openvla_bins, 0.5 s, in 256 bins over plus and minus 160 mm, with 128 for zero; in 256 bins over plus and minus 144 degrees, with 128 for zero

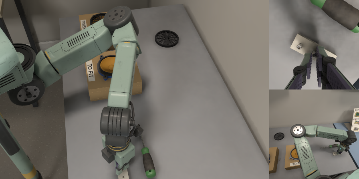R -45 235 889, 0 64 77, 66 58 -48, 8. Base. Camera 873, 0 -64 -77

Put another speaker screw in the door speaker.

124 98 115 128 128 128 13 128 128 128
